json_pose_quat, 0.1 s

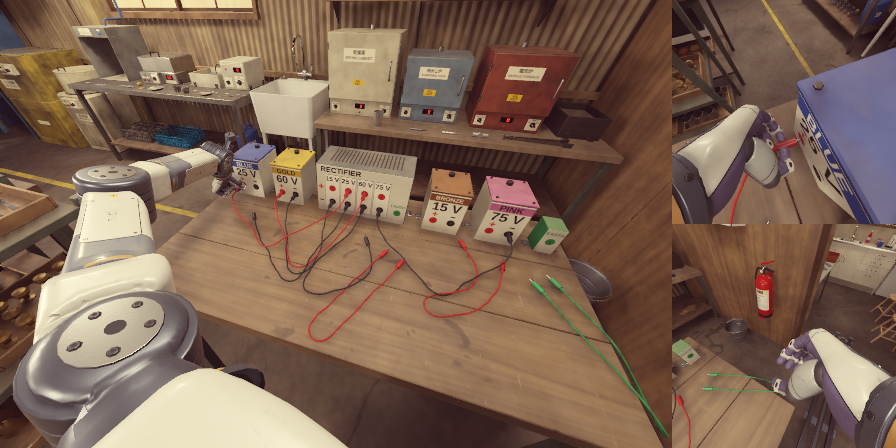R 525 -289 303, 42 28 -86, 55 -84 0, 22, tips 15 29 124, 21 65 126, 4 65 125, -12 66 122, -28 68 109. L 496 808 36, 52 -10 -85, 30 -91 29, 1, tips 17 -35 106, 18 -57 108, 7 -45 63, -10 -43 56, -22 -41 51. Base. Head 39 41. Camera 115 52 545, 59 47 -66, 62 -78 0
{"right": {"position": [0.525, -0.289, 0.303], "rotation": [0.077, -0.924, -0.276, -0.251], "gripper": 0.022, "thumb": [0.015, 0.029, 0.124], "index": [0.021, 0.065, 0.126], "middle": [0.004, 0.065, 0.125], "ring": [-0.012, 0.066, 0.122], "little": [-0.028, 0.068, 0.109]}, "left": {"position": [0.496, 0.808, 0.036], "rotation": [0.103, 0.943, 0.187, 0.257], "gripper": 0.001, "thumb": [0.017, -0.035, 0.106], "index": [0.018, -0.057, 0.108], "middle": [0.007, -0.045, 0.063], "ring": [-0.010, -0.043, 0.056], "little": [-0.022, -0.041, 0.051]}, "base": [0.000, 0.000, 0.000], "head": [0.674, 0.719]}

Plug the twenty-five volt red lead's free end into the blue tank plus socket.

{"right": {"position": [0.525, -0.289, 0.302], "gripper": 0.021, "thumb": [0.015, 0.028, 0.124], "little": [-0.027, 0.068, 0.109]}, "left": {"position": [0.501, 0.808, 0.036], "rotation": [0.104, 0.943, 0.187, 0.257], "gripper": 0.000, "thumb": [0.021, -0.058, 0.092], "index": [0.023, -0.036, 0.092], "little": [-0.021, -0.041, 0.051]}}
